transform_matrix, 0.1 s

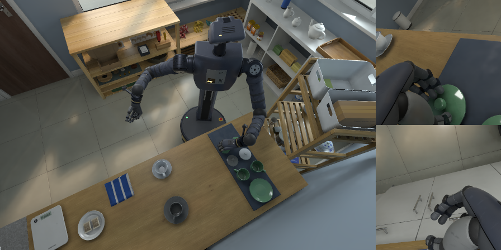R 381 -560 152, 86 -40 -33, -29 14 -95, 24, tips 15 27 125, 23 66 125, 6 67 125, -10 40 66, -21 39 59. L 485 103 36, 0 -1 -100, 6 100 -1, 31, tips 15 -24 124, 21 -70 125, 4 -70 125, -12 -70 122, -28 -73 109. Base. Camera 927 -140 1201, -45 -2 -89, -6 100 1
right matrix: -0.426 -0.295 0.855 0.381 -0.905 0.139 -0.403 -0.560 0.000 -0.945 -0.326 0.152; gripper: 0.024; thumb: 0.015 0.027 0.125; index: 0.023 0.066 0.125; middle: 0.006 0.067 0.125; ring: -0.010 0.040 0.066; little: -0.021 0.039 0.059
left matrix: -0.998 0.062 0.002 0.485 0.062 0.998 -0.006 0.103 -0.003 -0.006 -1.000 0.036; gripper: 0.031; thumb: 0.015 -0.024 0.124; index: 0.021 -0.070 0.125; middle: 0.004 -0.070 0.125; ring: -0.012 -0.070 0.122; little: -0.028 -0.073 0.109
base: 0.000 0.000 0.000

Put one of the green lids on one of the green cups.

left gripper: 0.025; thumb: 0.015 -0.026 0.124; index: 0.021 -0.066 0.125; middle: 0.004 -0.065 0.125; ring: -0.012 -0.064 0.122; little: -0.028 -0.068 0.109
